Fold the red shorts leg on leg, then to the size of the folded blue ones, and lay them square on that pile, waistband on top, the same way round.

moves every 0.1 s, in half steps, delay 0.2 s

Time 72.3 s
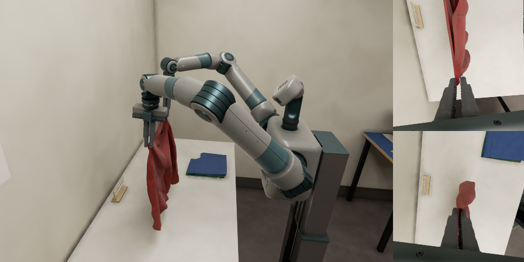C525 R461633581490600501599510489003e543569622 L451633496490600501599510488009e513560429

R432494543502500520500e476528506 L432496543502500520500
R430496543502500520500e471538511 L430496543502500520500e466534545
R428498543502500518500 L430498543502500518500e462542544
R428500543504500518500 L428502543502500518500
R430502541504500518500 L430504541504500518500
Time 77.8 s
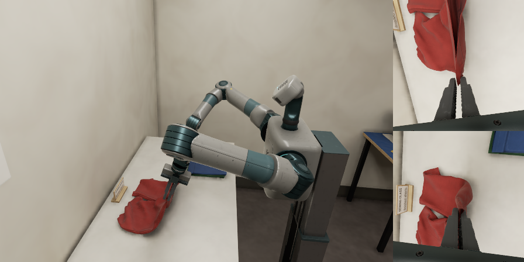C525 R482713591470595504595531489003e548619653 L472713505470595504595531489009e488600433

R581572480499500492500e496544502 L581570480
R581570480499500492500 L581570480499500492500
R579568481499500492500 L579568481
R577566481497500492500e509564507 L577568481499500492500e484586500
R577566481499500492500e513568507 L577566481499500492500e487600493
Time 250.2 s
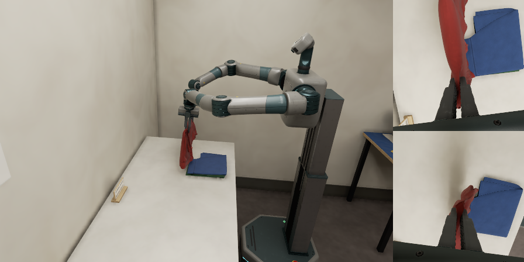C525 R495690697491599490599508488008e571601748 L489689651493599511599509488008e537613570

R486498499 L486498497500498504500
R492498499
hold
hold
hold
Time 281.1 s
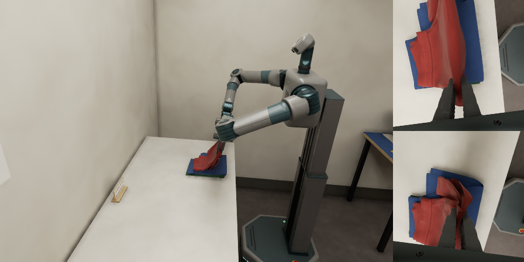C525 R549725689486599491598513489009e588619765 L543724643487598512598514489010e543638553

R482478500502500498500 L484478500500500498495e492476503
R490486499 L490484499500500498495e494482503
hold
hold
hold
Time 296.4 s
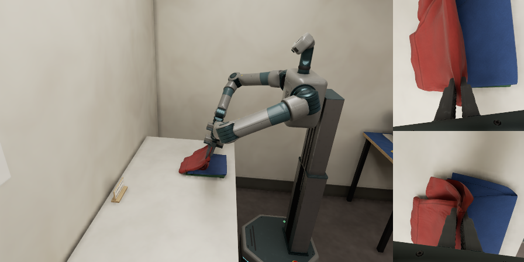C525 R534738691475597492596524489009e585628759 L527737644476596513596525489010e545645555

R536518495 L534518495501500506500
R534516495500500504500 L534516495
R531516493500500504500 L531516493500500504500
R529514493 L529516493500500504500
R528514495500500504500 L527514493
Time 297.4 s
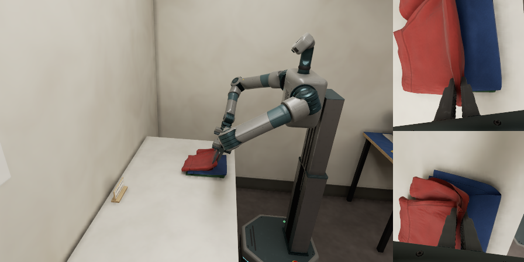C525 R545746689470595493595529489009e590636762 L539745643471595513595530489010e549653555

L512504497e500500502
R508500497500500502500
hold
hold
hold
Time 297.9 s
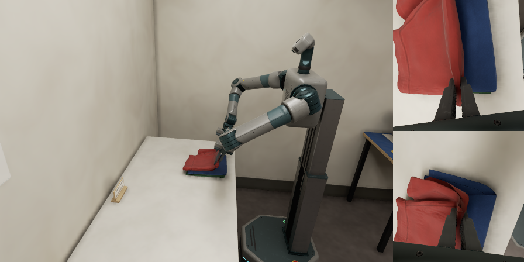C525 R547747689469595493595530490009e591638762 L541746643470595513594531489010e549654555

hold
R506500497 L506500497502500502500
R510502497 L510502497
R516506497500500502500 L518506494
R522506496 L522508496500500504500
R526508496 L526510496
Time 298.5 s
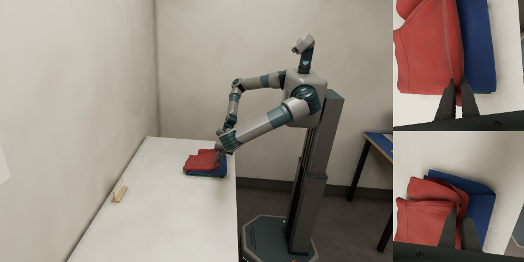C525 R548747689469595493595530490009e592639762 L542747643470594513594532489010e550654555

R526508496500500504500 L526510496500500504500
R526510496 L526510496
R524510496500500504500 L526510494500500504500
R522508496 L522508494
R520506496 L518506496
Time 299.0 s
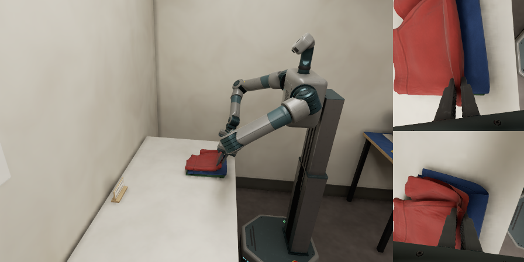C525 R553750688467594493594532489009e595642763 L546749642468594514594533489010e552658555

R512502497500500502500 L512502497
hold
hold
hold
L502498498
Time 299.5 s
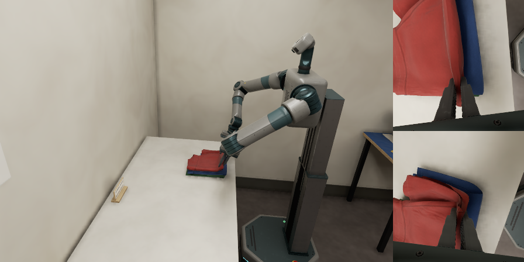C525 R555751688466594493594533490009e596644763 L549750642467593514593535489010e552659555

hold
hold
L502500498
hold
hold
L502498498
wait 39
R506500497 L506500497
R510502497 L510502497
R514504497 L514504497
R514504499 L514506497
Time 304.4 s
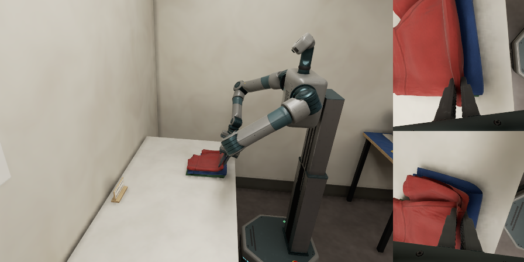C525 R555751688466594493594533490009e596644763 L549751642467593514593534489010e553660555

R512502499
hold
hold
R502498498
Re491496495
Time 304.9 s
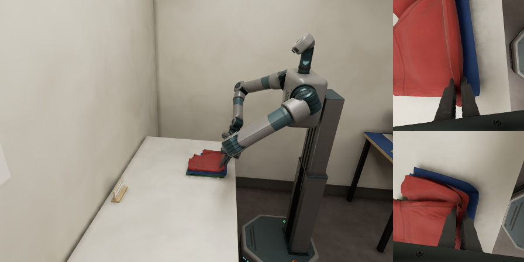C525 R557752688466594493594534489009e597645763 L551752642467593514593534489010e553661555

hold
hold
hold
R502498498502500500513 L502498498500500500512
R502500498
R502500498 L502500498
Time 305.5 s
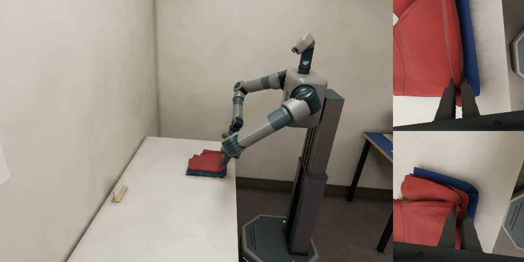C525 R557752688466594493594533489010e596645763 L551752642467593514593534489011e553661555

hold
R502498498500500500516 L502498498500500500516
R504496498500500498500 L504496498500500498500
R506494497499500494514 L506494497500500496514
R506490497499500492500 L506490497499500492500
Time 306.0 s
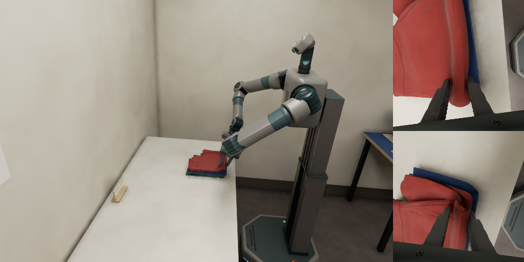C525 R557752688466594494594533490038e596645762 L551752642467594513593534489038e553661555

R508484497499500490504 L508484497499500490504
R510478497499500490500 L510478497499500490500
R510468497499500488506 L512470497499500488506
R512458497499500488500 L512460497499500488500
R512450497499500486508 L510450497499500486508e478460496
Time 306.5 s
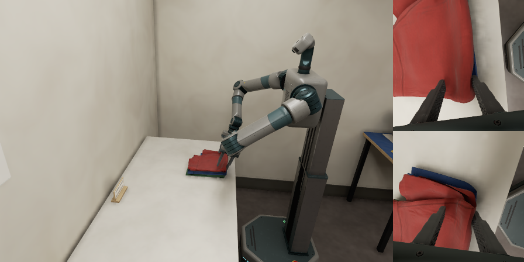C525 R558750688471596493595528489062e594641763 L552750641472595513595529489062e552658554

R510442497498500484500e480446506 L512442497498500484500
R506436497498500482510e478438506 L508436497498500482510
R502430498498500484500e478436504 L502430500498500484500
R492426499499500486511 L492426501499500486511
R484422500499500486500 L484422502499500486500
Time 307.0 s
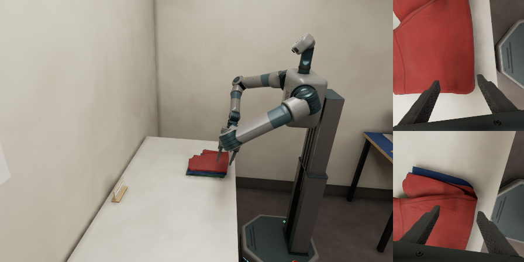C525 R560741688480598492598519489080e592633764 L554741641481598512597520489080e548652553

R472418501499500486511 L474418500499500486511
R464416503499500486500 L466416501499500486500
R460418504499500486509 L462418502499500486509
R458418502499500488500e479434492 L458418504499500488500
R458420502499500490505 L458420504499500490505
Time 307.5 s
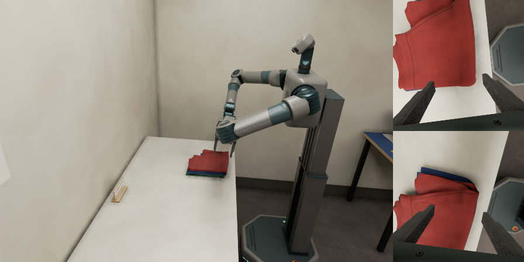C525 R556725688490599491599509489102e589621765 L550725642491599511599510489102e544641552

R458422502 L458422504
R458426502500500496504 L458426504500500496504
R458430504500500496500 L458428504500500496500
R456434502500500496504 L460434504500500496504
R458438504 L460438504
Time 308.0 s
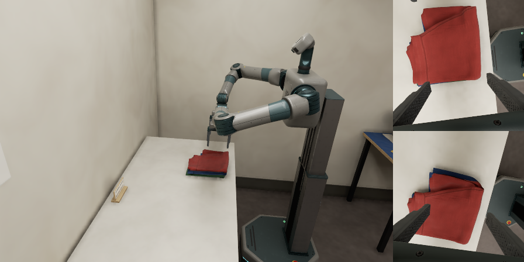C525 R546708689497599490599502489120e586607764 L540708643498599510599503489120e540628552

R460444502 L462444502
R464450501502500498500 L464450501
R468458501502500498504 L470458501500500498504
R474466500 L474466502
R482474500 L482474500
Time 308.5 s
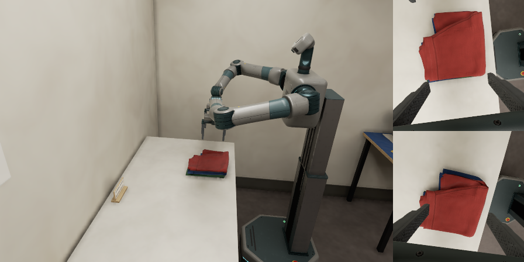C525 R538697690499599490599500489128e584602763 L532697644500599510599501489128e539621553

L490484499
hold
hold
hold
R500502502498504498500
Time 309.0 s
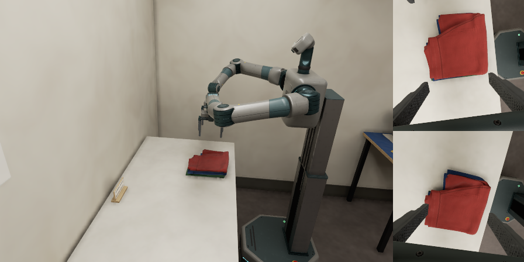C525 R534693690500599490599499489128e584600762 L529693644501599510599500489128e538619553

R498508504496508496495
R495514509495512494500
R495516511493514495496
R493520513493516493500e500514500
R493522515491518491495
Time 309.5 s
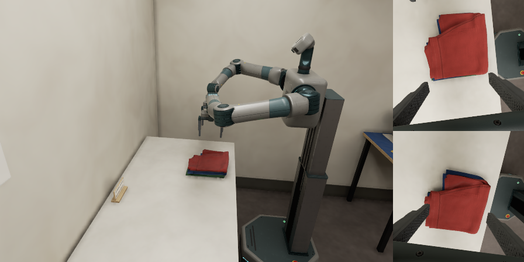C525 R533695692501599487599496484119e584602763 L529693644501599510599501489128e538619553

R490524517491522491500
R488526517489524489495
R486530517489526489500
R488532517487526487494
R486534517487528487500
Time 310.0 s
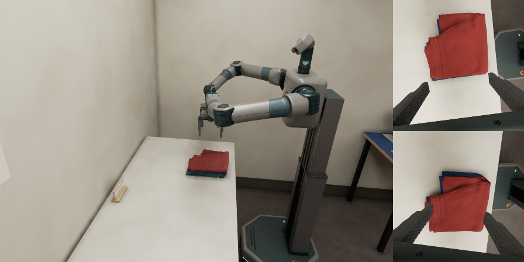C525 R531701695506598480595488470109e586606764 L529693644501599510599501489128e538619553

R485536515487530487494
R483538514485532487500
R481540514485532485493
R481540512485534485500
R479542510485534485493
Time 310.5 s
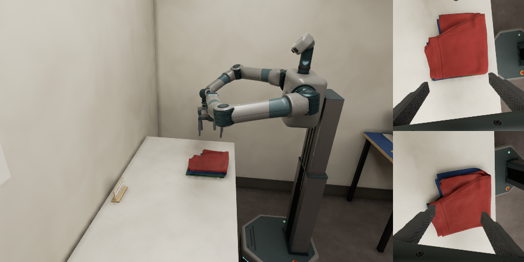C525 R528708699510594468584475453090e587613765 L529693644501600510599501489128e538619553

R480544506485536485500
R478544504484536483494
R478544500484536483500
R476544498482536484495
R475544494482536484500
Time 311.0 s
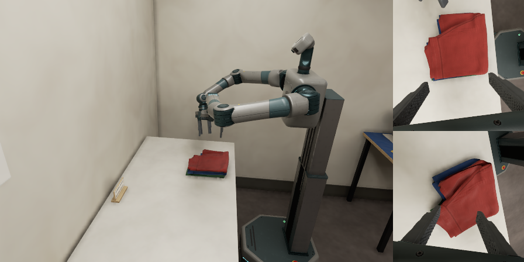C525 R523717701512589455567459438077e586622763 L529693644501600510599501489128e538619553

R471544495485536485495
R471542495485534485500
R469542493485534485495
R471540493485534485500
R471540491485534485495
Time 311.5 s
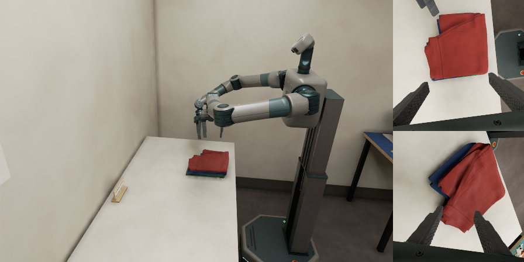C525 R517727700509581442545445430062e585633758 L529693644501600510599501489128e538619553

R473540490485534485500
R475540490487532485496
R479540488487532485500
R483540488487530487496
R487540487487528487500
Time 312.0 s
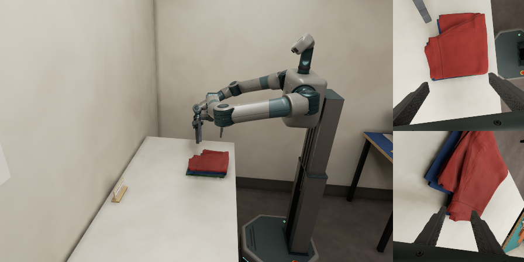C525 R511735699503574432521433429053e583643752 L529693644501600510599501489128e538619553

R491540487489526489500
R495538484489524489500
R496536482491522491496
R498536478491520493500
R500534474493516493500
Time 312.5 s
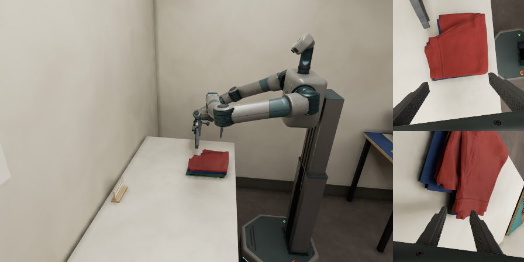C525 R509744696497568426503426432045e584652746 L529693644501600510599501489128e538619553

R500532474495514494500
R502526476495512494500
R502518482
hold
hold
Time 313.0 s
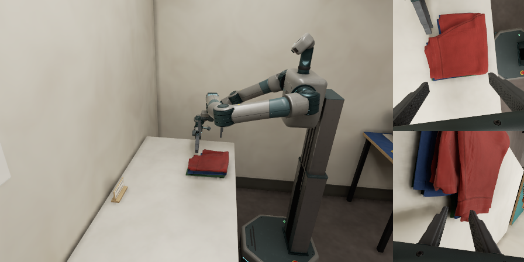C525 R508750692493565424493424436045e584657742 L529693644501600510599501489128e538619553

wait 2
R501500492
R499504488
R496508480
R496512474
R497516464
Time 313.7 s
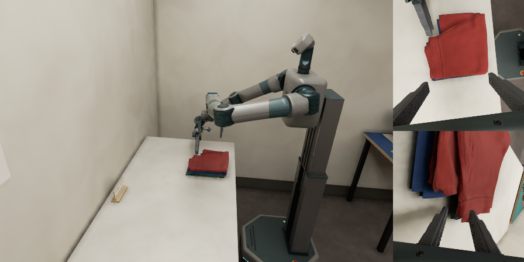C525 R508752691492564424492424436045e584659740 L529693644501600510599501489128e538619553

R498520460
R500522460
R502524460
R502526460
R504528461500500500488
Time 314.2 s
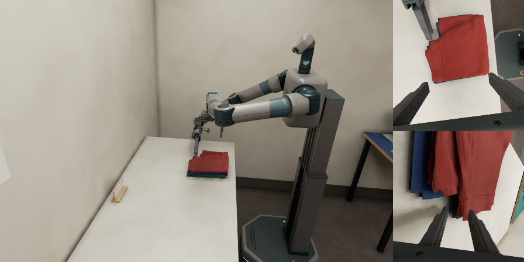C525 R506752687492565424492424436043e582660736 L529693644500599510599501489128e538619553

hold
hold
hold
R507516485498502500488
hold
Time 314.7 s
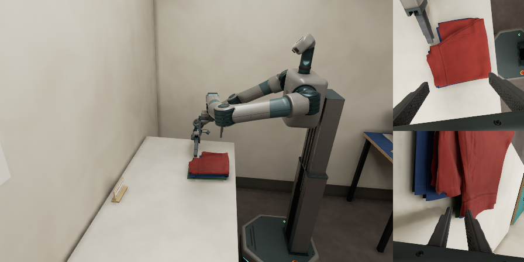C525 R506754683492565424492424436028e581661734 L529693644501599510599501489128e538619553

R503508490500502502486
R505508491500500502500
hold
hold
hold
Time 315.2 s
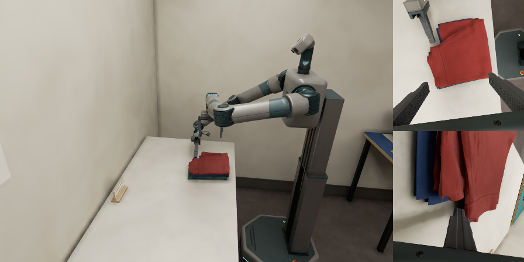C525 R506756681492564424492423436000e581663733 L528693644501599510599500489128e538619553

hold
R504494500506500499500
R504488500510498499510e489476507
R502482498516498498507
R502480500520498498500
R502476496522496498500
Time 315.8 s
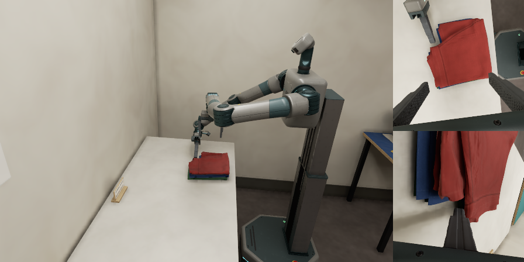C525 R506756681492565425493424435006e581661734 L528693644501599510599500489128e538619553

R502474496526496498509
R503476492530494497500
R503478488534496497509 L504498498
R500480484536496497500
R500484480538496498508
